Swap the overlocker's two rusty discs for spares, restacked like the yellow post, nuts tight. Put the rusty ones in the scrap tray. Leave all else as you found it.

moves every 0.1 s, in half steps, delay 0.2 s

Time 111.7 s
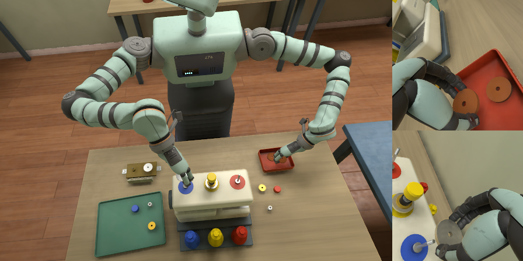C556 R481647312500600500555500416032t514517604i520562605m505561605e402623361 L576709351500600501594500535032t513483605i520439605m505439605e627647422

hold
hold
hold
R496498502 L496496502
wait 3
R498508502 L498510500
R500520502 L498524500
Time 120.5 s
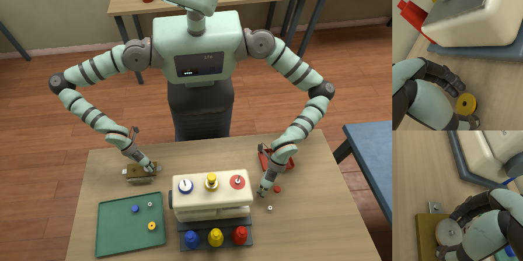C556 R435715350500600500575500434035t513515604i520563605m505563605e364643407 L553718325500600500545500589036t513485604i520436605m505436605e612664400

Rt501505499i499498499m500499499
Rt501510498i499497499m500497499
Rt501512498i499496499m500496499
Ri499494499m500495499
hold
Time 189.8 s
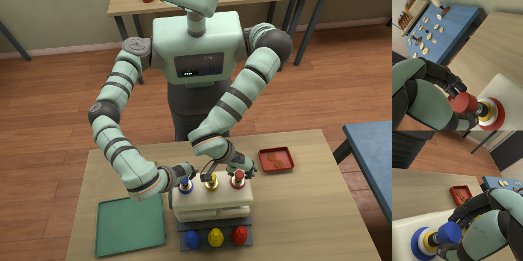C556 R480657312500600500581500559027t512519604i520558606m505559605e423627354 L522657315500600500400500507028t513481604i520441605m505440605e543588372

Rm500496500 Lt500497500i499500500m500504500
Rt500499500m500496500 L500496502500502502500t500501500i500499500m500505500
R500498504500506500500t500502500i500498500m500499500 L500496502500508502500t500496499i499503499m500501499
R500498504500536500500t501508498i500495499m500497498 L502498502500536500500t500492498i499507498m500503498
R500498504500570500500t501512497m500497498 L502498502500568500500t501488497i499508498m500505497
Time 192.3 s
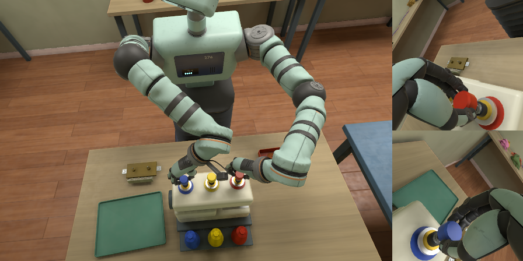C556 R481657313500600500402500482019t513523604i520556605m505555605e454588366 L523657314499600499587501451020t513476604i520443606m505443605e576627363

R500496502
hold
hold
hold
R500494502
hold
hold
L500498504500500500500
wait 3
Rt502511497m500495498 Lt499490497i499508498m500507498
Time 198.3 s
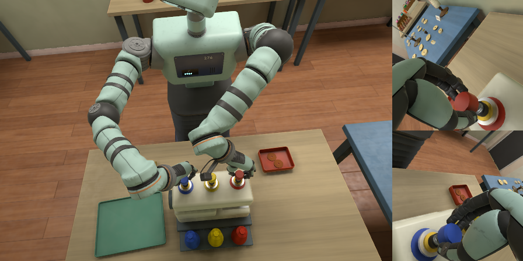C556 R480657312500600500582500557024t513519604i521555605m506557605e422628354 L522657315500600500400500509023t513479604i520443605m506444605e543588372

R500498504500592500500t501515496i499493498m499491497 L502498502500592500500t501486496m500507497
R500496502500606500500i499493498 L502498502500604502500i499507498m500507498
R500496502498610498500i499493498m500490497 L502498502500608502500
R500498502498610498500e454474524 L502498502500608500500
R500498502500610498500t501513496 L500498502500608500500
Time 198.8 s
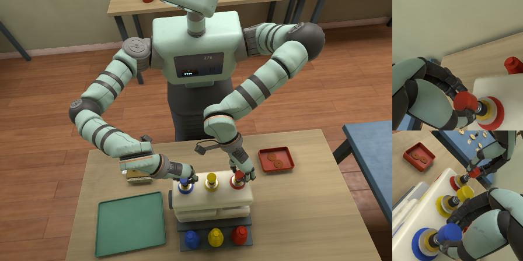C556 R480657312499600500599501484019t513523604i520555605m505556605e406629359 L522657315500600500435500576020t513477604i519443605m505445605e562586373

R500496504500610498500 L500498502500608502500
R500496504500608500500 L502498502500608502500
R500496504500610500500 L502498502500610500500
R498496504498610500500 L500498502500610500500
R498496504498610502500 L500498502500608500500
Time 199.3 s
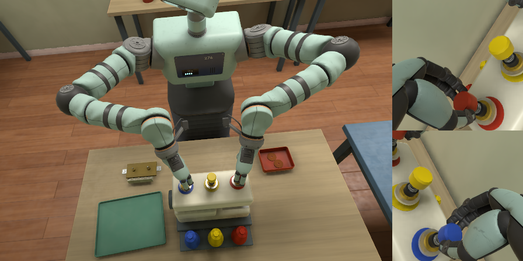C556 R481657312500600501536501407019t513523604i520554605m505556606e401617362 L523657315500600500533500594020t513476604i519443605m505445605e591600377

R500496506500610502500 L500498502500608500500
R500498506500610502500e612434496 L500498502502610500500
R498498506500610502500 L500498502502610500500
R498498506500608502500e620452512 L498498504500610502500
R500498506500600502500t498513497e628454524 L498496504500602500500e408548450
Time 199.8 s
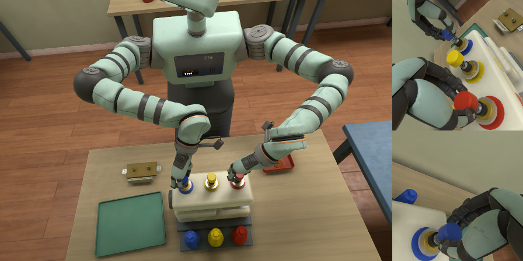C556 R480657312501600501437501422019t514523604i521555605m506556606e424600360 L523657314501600500598499520020t514476604i520443605m505445605e594617374

R500498506500584502500e628460536 L498496504500584498500e406544458
R500496506498550502500 L500498504500548498500
R500494506498518500500 L500498506500516498500t500488497i500509498
R500496506
hold
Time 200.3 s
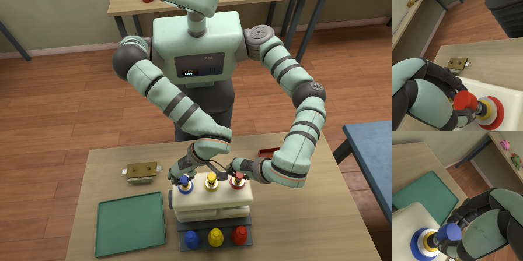C556 R480657312500600500402500482019t514522604i521555605m506555606e453588366 L523657314499600500587501450020t513476604i520443605m505444605e576627363

R500496504
hold
hold
hold
Rt497514496m499491496
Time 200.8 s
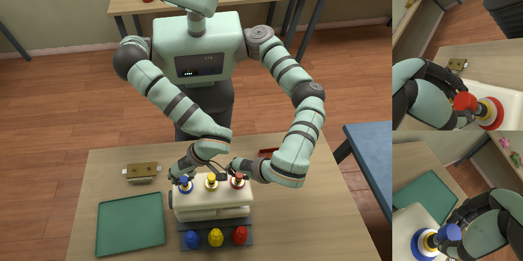C556 R480657312500600500402500482019t513522604i521554605m505555606e453588366 L523657314500600500587500450020t512476604i521444605m505444605e576627363

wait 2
R500496504
Rt498513496i499494498 Lt503488497i498507498
R500496506t499506498i499497499m500496498 Lt501494499i499503500m500503499
R500496508t501500500i500501500m500499500 Lt500501500i501500500m500499500
R500496508500498500500t500499500m500501500 Li501499500e490510496
Rt500498500i500502500m500502500 L500498504500498500500t500502500i500499500m500499500
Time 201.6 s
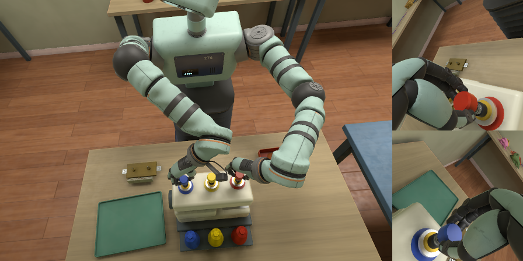C556 R480657312500600500402500482020t513522604i520555605m505555605e453588366 L523657314500600500587500450021t512477604i520443605m505444605e576626363

R500496506500494500500t499498500i500502500m500502500 L500498504500494500500t500502500i500498500m500498500
R500496504500490500500t499497500i500503500m500503500 L500496504500488500500t500503500i500497500m500497500
R500498504500470500500t499496500i499505500m500505500 L500496504500470500500t501504500i500495500m500495500
R498498502500442500500i499506500 L498498504500442500500t501504500i499497500
R498496502500418500500i499503500 L498498504500418498500
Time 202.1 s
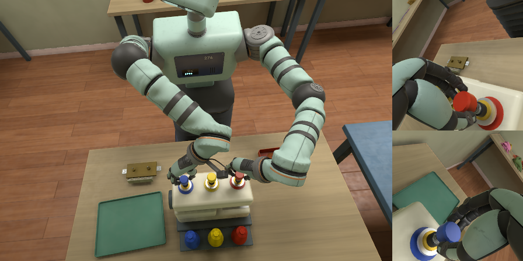C556 R481657313500600500402500478026t513519604i521558605m505558606e452588366 L523657315500600500589500455026t511479604i521441605m505441605e577628364

R498496502500402500500 L498496502500402500500
R498496502500394500500i500499500 L498496502498394500500m501500500
R498498502502392498500 L498498504498390500500e546476530
R496498502502392498500 L496496504498390502500
R496498500500392498500 L496496502500392502500
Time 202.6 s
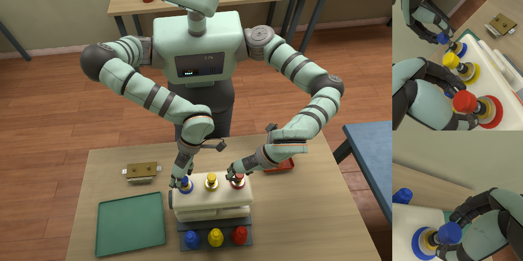C556 R481657313499600500457500410033t513516604i520562605m505562606e423590365 L523657315502600500591498541033t512483604i520438605m505437605e596626374

R496498500500390498500e410558508 L498496502500392502500
R496500500500390498500 L498496502500390500500
R496500500500392498500 L498496502500390500500
R496498500502392500500 L498494500498390500500
R498498500502392500500 L500496502498390498500
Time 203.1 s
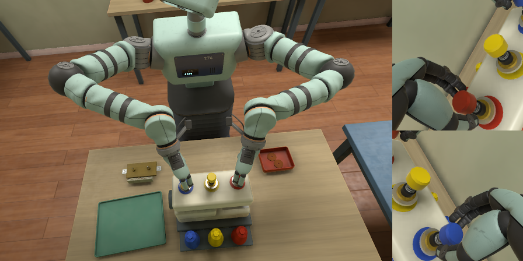C556 R481657313499600500548501412033t513516604i520562605m505562606e403602366 L523658315500600501521499598033t512483604i520438605m506437605e594615373

R502498500502390498500 L500496502500390498500e392430484
R502498502502390498500 L500496502500390498500
R502498504502390498500 L502494504500390498500
R502498502500398498500e588550460 L500498504502398500500e378464504
R504496502500412500500e594548466 L500498504502412500500e372460516
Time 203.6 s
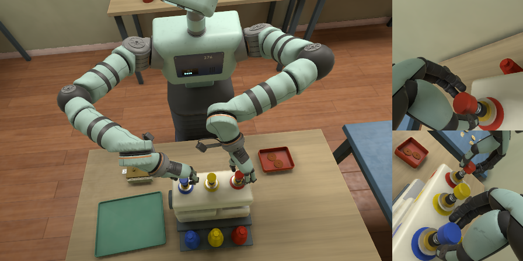C556 R480657312499600500600501496033t513516604i520562605m505562606e405618361 L522657315500600500426500567033t512483604i520438605m506437605e568597369

R502500504500440502500 L500492504500440500500e400474518
R502498504498474502500e538510492 L500488502498474500500
L500494504
hold
hold
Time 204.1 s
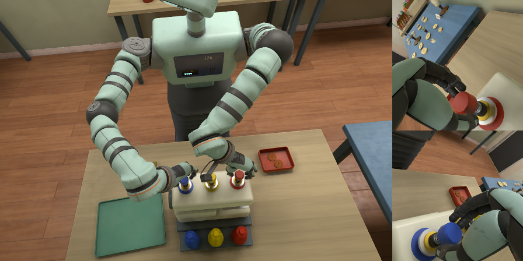C556 R480657312501600500580499559033t513516604i520562605m505562606e422627354 L522657315500600500400500506033t512483604i520438605m506437605e543588372

hold
R500498502
R500498502 L502498502
L502498502
R502498504
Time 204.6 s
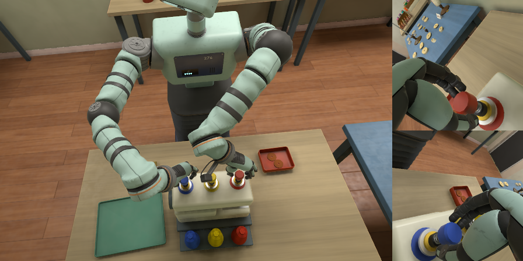C556 R480657312500600500581500559033t513516604i520562605m505562606e422627354 L522657315500600500400500506033t512483604i520438605m506437605e543588372

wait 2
Rt500503500i500497500m500496499 Lt500497500i500504500m500504500
Rt500505500i500495500m500494499 Lt500496500i500505500m500505500
Ri500495500 Lt500496500i500506500m500506500
Rt500504500i500495500m500495500 Lt500496500i500506500m500506500
Rt500504500i500495500m500498500 Li500506500m500506500
Ri500500499m500501500 Lt500501500i500501499m500501499
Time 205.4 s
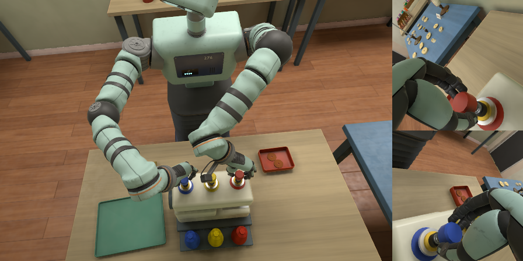C556 R480657312500600500581500559025t513520604i520558605m505558605e422627354 L522657315500600500400500507026t513480604i520442606m506442606e543589372

R500498502t500504499i500498499m500498499 Lt501494499i499503499m499503498
Rt501511497i499495498m500495498 Lt501487497i499506498m499506497
Rt501516495i499490498m500492497 Lt502482495i499509498m499509497
Lt501484496
Rt501515496i499490498m500492498 Lt501484495i499510497m500510496
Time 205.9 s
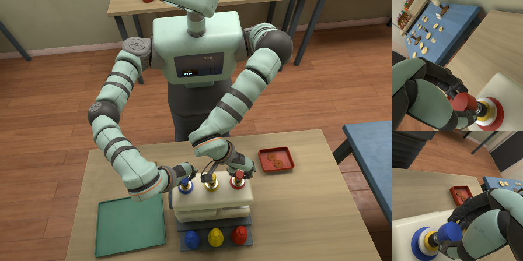C556 R480657312500600500581500559020t513523604i520557605m505556605e422627354 L522658315500600500400500507020t513477604i520445605m505444605e543589372

Ri498490497
R500496504500508500500e502514500 L500498504500510500500
R500496504500538500500t501516495e472524506 L500498504500540500500m499509497
R500498504500568500500 L502498504500572500500
R500496504500592500500 L502498504500594500500
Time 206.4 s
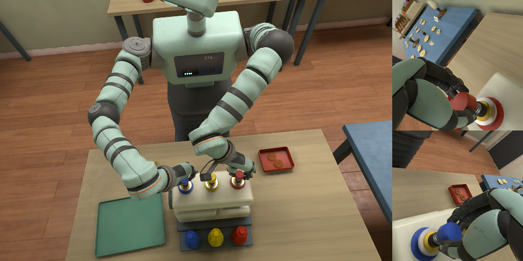C556 R481657312500600500584500554020t513523604i520555605m505555605e422628354 L522658315500600500401500514020t513477604i521446605m506444605e544588372

R500496502500604500500 L500498502500606500500
R500498502498608500500 L502498502500610502500
R500498504498610500500 L502498504500610502500
R500496504500610498500 L502498502500610502500
R500496504500608498500 L502498502500608502500
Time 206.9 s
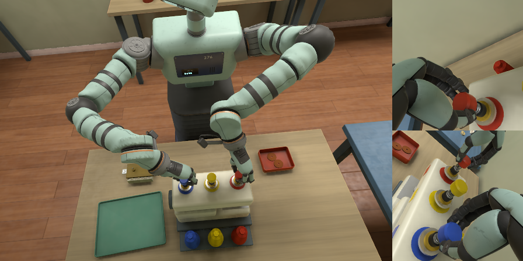C556 R480657312499600500590501456020t512523604i520555605m505555605e400626362 L522658315500600500463500593019t513477604i521446605m505444605e575591374

R502498504500610500500 L502498502500608500500
R502498504500610500500t504516495 L502498502500610500500
R500496502498610500500 L504498502500610502500
R500496502498610502500 L504498500500610502500
R502498504500610502500e602430486 L502498500500608502500
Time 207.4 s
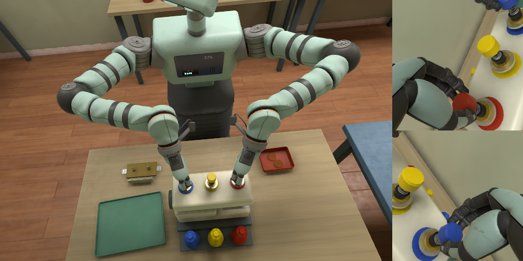C556 R481658312500600501518501402019t511523604i520555605m505556605e404615362 L522658315501600500553499585019t513477604i521446605m505445605e593603377

R502498504500610502500 L502498500502610502500t498484495
R500496504500610502500 L502498502502610502500
R500498504500608502500t506515496m500491497e622450512 L500498502502608502500
R500498504500596504500e620456522 L500496502500600500500t495484495i498510497m501508497e408544452
R498496504500578502500e610466528 L500498502500584500500e408544460
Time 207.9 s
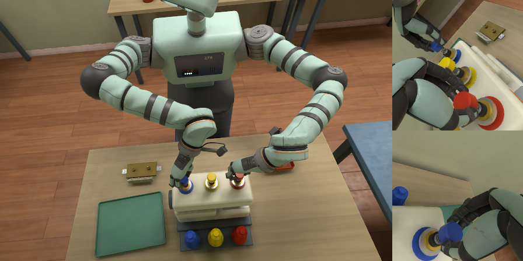C556 R481658312501600501424501435019t510524604i520555605m505556605e430597360 L523658314500600500600500498019t516477604i521445605m504445605e591620371

R500496504498544500500t508516495m499491496 L502498502502548500500
R500494504498516500500 Lt492486495
Rt511516495i498492498 L500498504500504498500
L502498504
Rt508511498i499494499m499494498 Lt494490497i499508498m500505498
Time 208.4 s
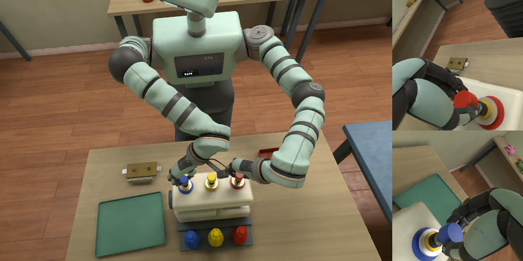C556 R481658312500600500403500476019t508523604i520554605m506556605e450589365 L523658314500600500587500451019t518476604i520444606m505445605e576627363

Rt502503499i500498499m500498499 Lt498497499i500502499m500502499
R500496504500500500500t500499500i500501500m500501500 Lt500501500i500499500m500499500e488512498
Rt500499500m500501500 L502498504500500500500t500501500i500499500m500499500
R500496504500498500500t500498500i499502500m500502500 L502498504500498500500t499502500i500499500m500498500
R500496504500494500500t501498500i499502500m500502500 L500498504500492498500t499503500i500498500m500497500
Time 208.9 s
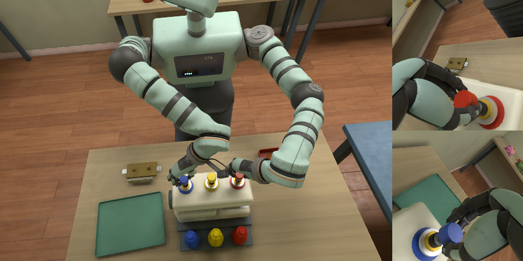C556 R481658312500600500403500475021t508522604i521556605m506557605e450589365 L523658314500600500587500451021t519477604i520442606m505444605e575628363

R500496504500480500500t502495500i500505500m500504500 L500498504502480498500t497506501i500496500m500494500
R498496504500444500500t503496501i499506500 L500498506502444500500t496505501i500496500m500494500e548520518
R496498502502408500500t503497501 L498498504500408500500t496504501i500498500m500496500
R498496502500394500500i499502500 L498496504498392500500t496502500m500499500
R498496504500392500500t502499500 L498496504498390502500
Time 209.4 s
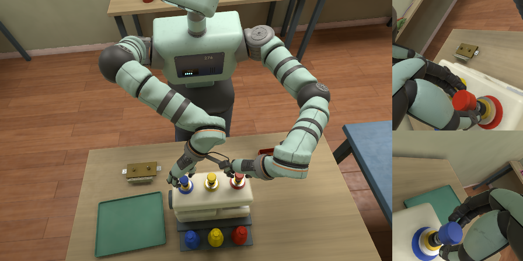C556 R481658312500600500416500446031t510518604i520562605m506561605e444588365 L523658314501600500598499481032t516482605i520438606m505438605e581630365

R498498502500392498500i500499500 L498496504500392502500
R498498500500392498500 L496496502500392502500
R496498500500392498500 L496496502500392500500
R496498500500402498500 L498496502498402502500
R496498500500442498500 L500496500498442502500
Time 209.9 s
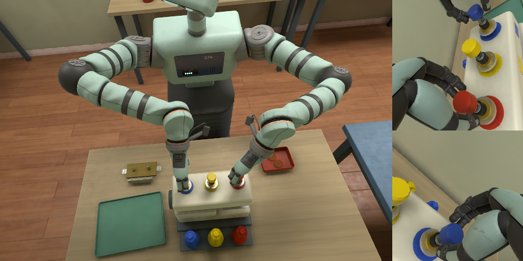C556 R481657313499600500504500400033t512516604i520562605m506562605e414597364 L523658315501600501566499575034t513484605i520438606m505438605e597624374

hold
hold
L504496504500500500500
R500496502500500500500 L500496504
hold
